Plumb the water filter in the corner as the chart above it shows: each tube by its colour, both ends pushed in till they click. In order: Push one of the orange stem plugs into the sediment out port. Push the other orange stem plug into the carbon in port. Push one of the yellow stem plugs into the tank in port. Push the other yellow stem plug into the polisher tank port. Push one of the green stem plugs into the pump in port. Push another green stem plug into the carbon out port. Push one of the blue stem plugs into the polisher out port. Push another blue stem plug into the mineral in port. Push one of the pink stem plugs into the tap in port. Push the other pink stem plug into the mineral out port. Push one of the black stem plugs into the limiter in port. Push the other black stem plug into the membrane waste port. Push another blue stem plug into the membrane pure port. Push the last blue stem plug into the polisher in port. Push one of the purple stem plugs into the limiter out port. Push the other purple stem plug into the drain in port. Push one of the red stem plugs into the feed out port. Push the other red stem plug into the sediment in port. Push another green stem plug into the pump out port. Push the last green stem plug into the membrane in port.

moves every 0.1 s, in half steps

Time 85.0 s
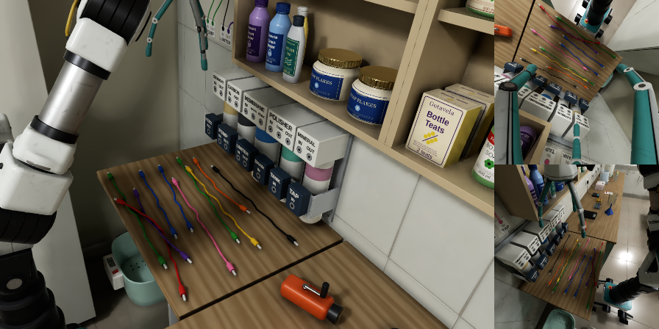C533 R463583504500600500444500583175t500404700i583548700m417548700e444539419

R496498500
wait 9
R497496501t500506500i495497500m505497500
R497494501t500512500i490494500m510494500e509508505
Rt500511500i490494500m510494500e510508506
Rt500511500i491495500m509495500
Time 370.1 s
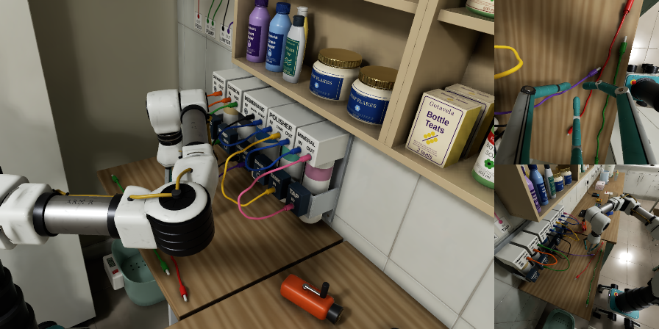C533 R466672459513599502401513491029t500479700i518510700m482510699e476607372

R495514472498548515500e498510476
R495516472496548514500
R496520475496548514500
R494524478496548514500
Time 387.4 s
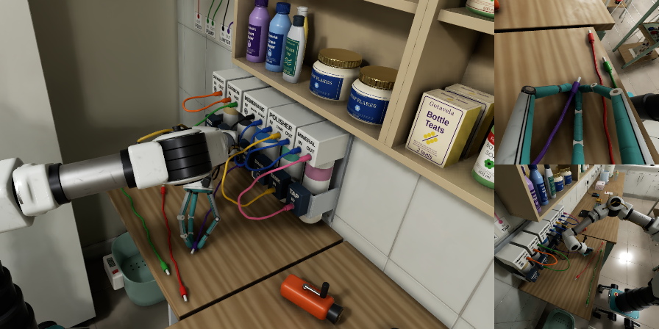C533 R474695445497578437402511518008t500483698i507505698m500505694e473602409

Rt500525491i475485486m516486491
Rt500526491i473484486m517485491
Rt500527490i472484485m518485490
Rt500528490i471483484m519484489
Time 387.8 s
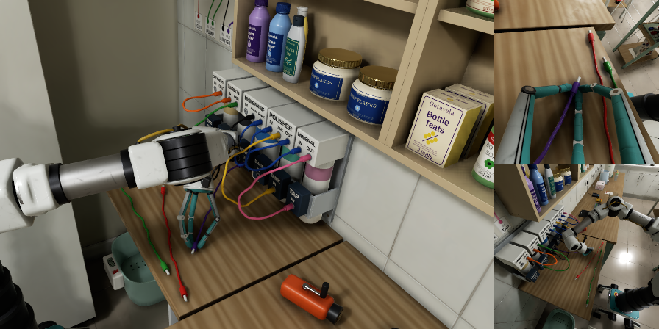C533 R474695445497578437402511518007t500483698i507505698m500505694e473602409

Rt500529489i470482483m520483488
Rt500530489i469481482m521483487
Rt500531488i468481481m522482486
R495514497t500532488i466480481m524481486
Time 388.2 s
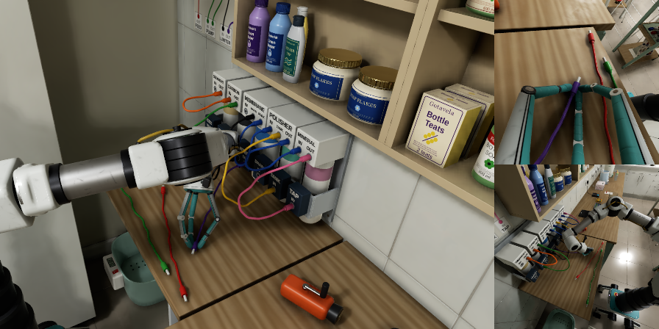C533 R475695445497578437402511518007t500483698i507505698m501505694e473602409

Rt500533487i465480479m525481485
Rt500534486i464479478m526480484
Rt500535486i463478477m527479483
hold
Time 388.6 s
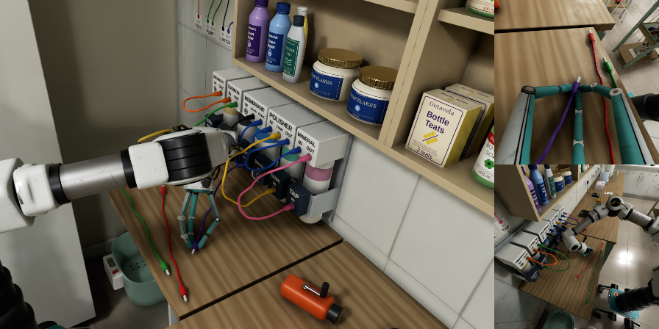C533 R475695445497578437402511518007t500484697i507505698m501505694e473602409

hold
hold
hold
hold
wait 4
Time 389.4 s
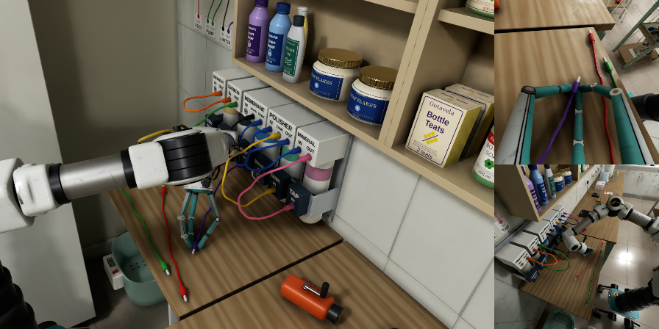C533 R475695445497578437402511518007t500484697i507504698m501505694e473602409

hold
hold
hold
hold
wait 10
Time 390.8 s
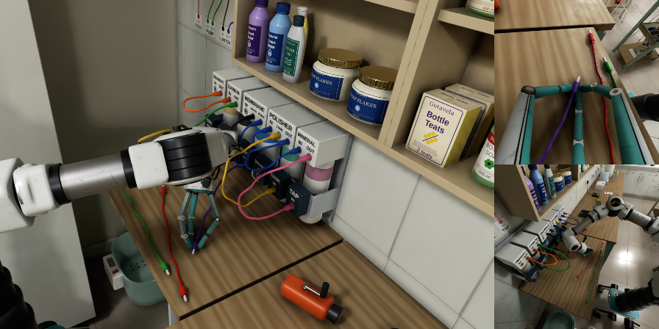C533 R475695445497578437402511518007t500484697i508504698m502505694e473602409

hold
hold
hold
hold
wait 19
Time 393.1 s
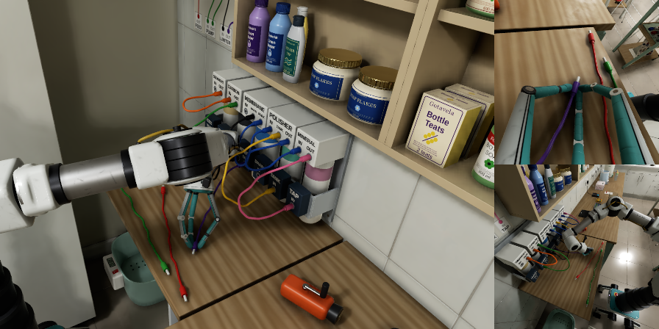C533 R475695445497578437402511518007t500484697i508504698m502505694e473602409

R494496499501496503500
R496478500501492503500
R495464501501484503500
R497454505499476502500t500531488i466480480m522480486
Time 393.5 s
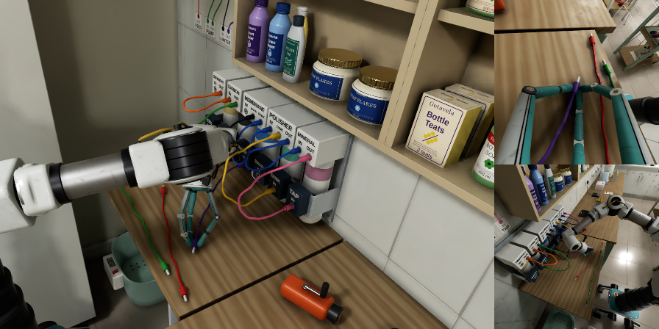C533 R475693445500578437401510513008t500485697i508505698m502506694e472600409

R497456510500470500500t500523492i474484486m514485491
R499464513500466500500
R501466519500462500500t500524492m515484491
R502468520498458499500
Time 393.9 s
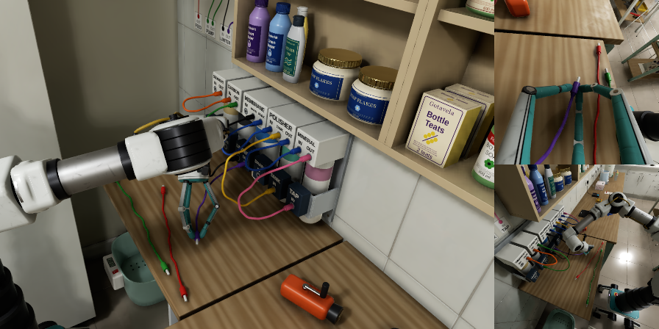C533 R476687447511578438401510495008t500484698i508505698m501506694e471595409

R504470525498454499500
R505474528498450499500
R508476530498450499500
R510478531498448499500
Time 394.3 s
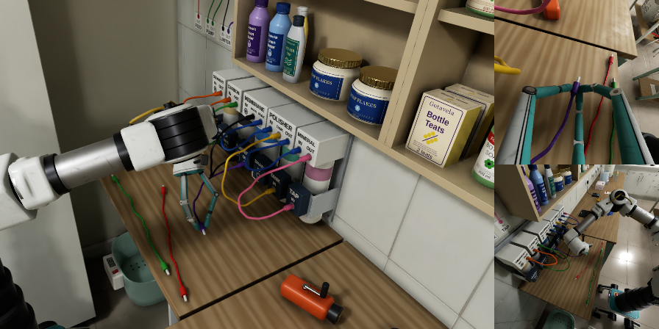C533 R478683451528577443406510469008t500484698i508505698m501506694e469591412

R510480531498450499500
R510480531498450499500e488470505
R509480528498450499500
R509480528498448499500
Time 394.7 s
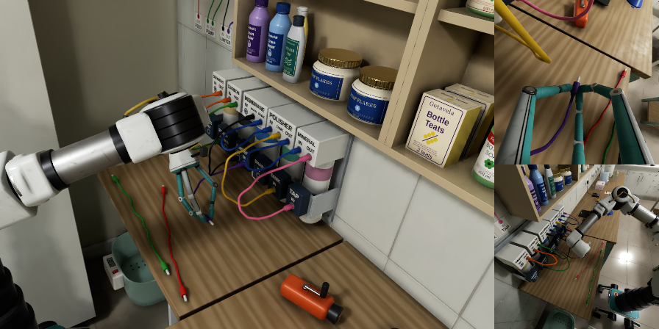C533 R481680457543577452418510444008t500484698i508505698m501506694e467586413

R509480528501448498500
R508482526501448498500
R508482526501450498500
R509482524500450500500
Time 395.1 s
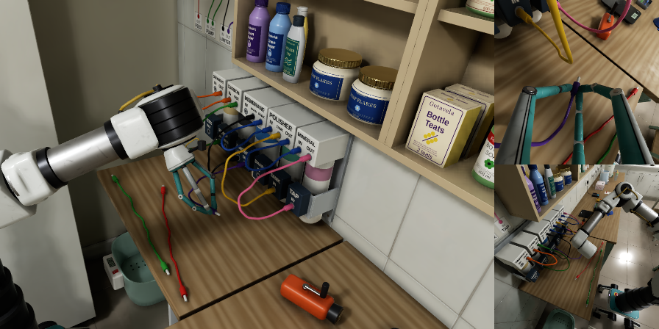C533 R484678461555576466437511423008t500484698i508505698m501506694e466582411

R511482525500450500500
R511482525498448499500
R511482525499448497500
R513482526499448497500
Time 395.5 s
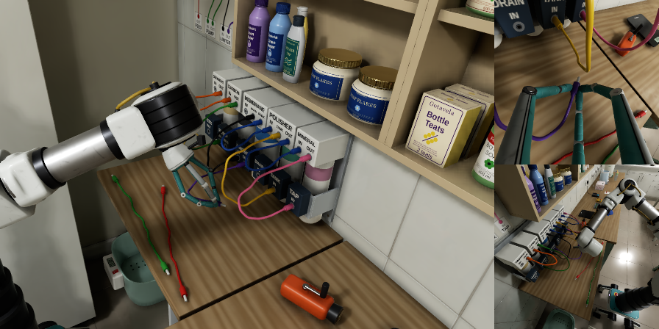C533 R487675466563576482461511409008t500484698i508505698m501506694e466578406

R514482524501450498500e503480451
R515484522501450498500
R517482523501448498500t500526490i472483485m517483490
R518484524501448498500t500524491i474484486m516485491
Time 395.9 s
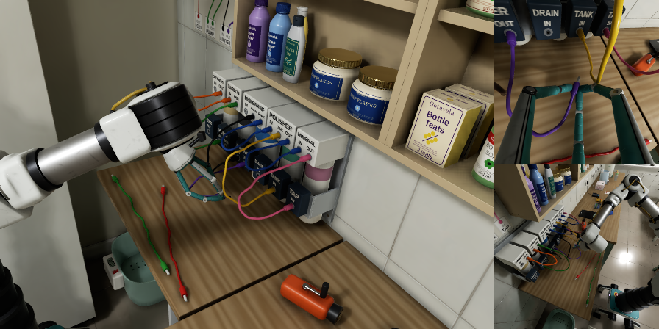C533 R490673471566575500487511401008t500484698i508505698m501506694e467575398

R521486524501450498500t500525491
R522488522500452500500
R521490519500456500500
R521490519500460500500
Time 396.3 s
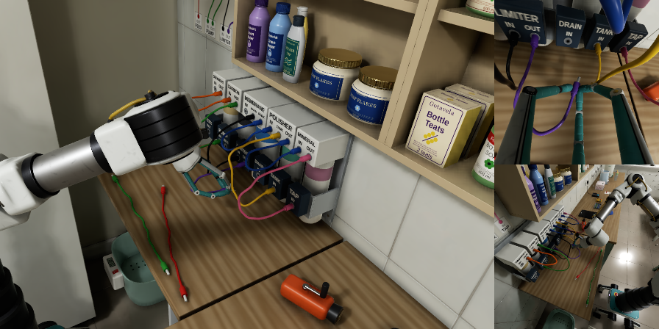C533 R494671476564575517513511401008t500485698i508505698m501506694e468576388

R520490518501464498500
R521492519501466498500
R522492517501466498500e506514450
R525494517503466499500e503512451
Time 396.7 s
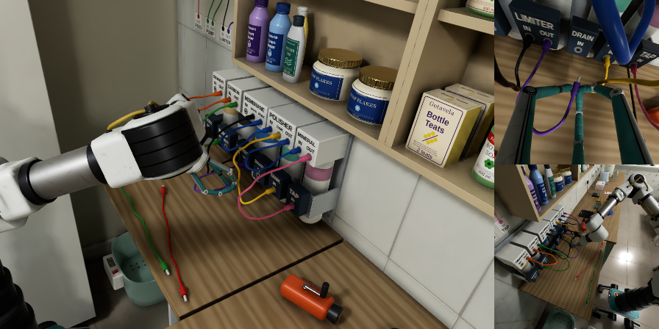C533 R497670479560575529531511406008t500485698i508505698m501506694e469577381

R528494519503466499500e503512451
R530494520502466501500e505522455
R535496523500468500500e507524460
R542496527500470500500e508526470
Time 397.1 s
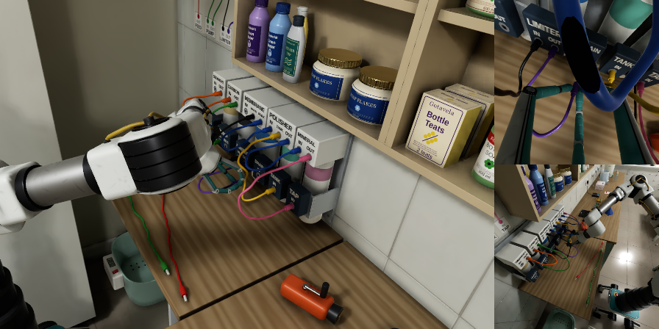C533 R502670483554575539548511413008t500485698i508505698m501506694e469579374

R548498530e509524489
R547496531e508518507
R534498524e505510515
R521498519501498498500e505510507
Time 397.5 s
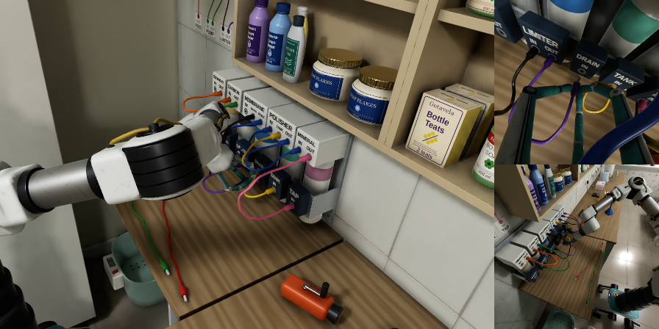C533 R509670488551574543553511416008t500485698i508505698m501506694e470582374

Rt500526490i471483484m518483489e502504504
Rt500530488i467480481m522481486
Rt500533486i464478478m525479484
Rt500534485i462477476m527478482
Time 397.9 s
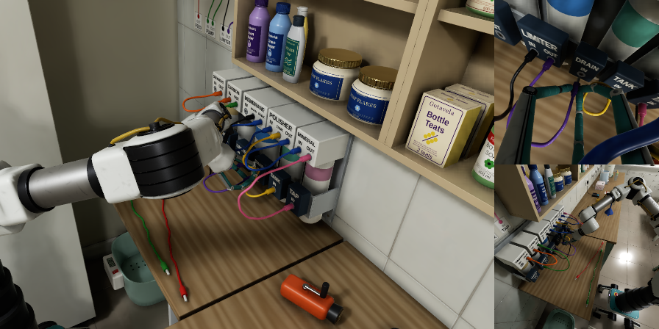C533 R510670489552573544554511417008t500485698i507505698m501506694e470582375

hold
hold
hold
R501496505498508503500
R506496510497514505500
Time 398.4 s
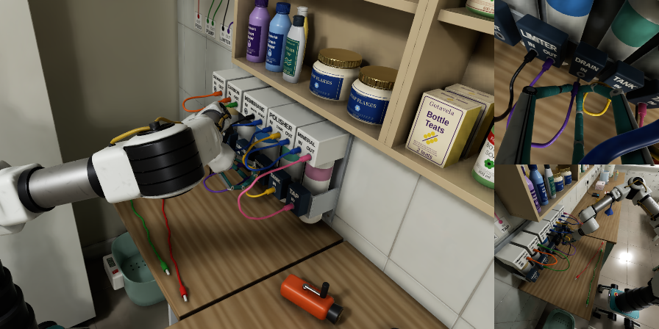C533 R510670489552574543553512416008t500485698i508505698m502506694e470582375

R511496513497514505500
R513498514
R512498511
R511498509
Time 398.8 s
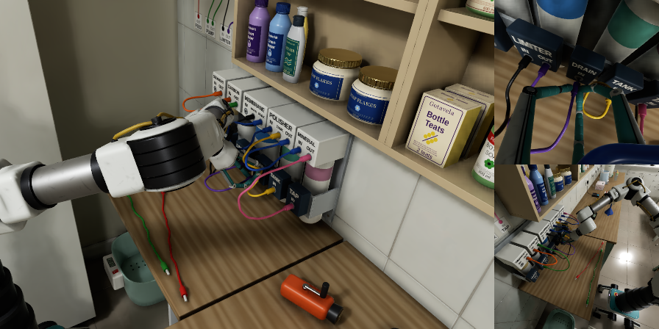C533 R513670490553574540549512413008t500485698i507505698m502506694e471582379

hold
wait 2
R502496504
hold
hold
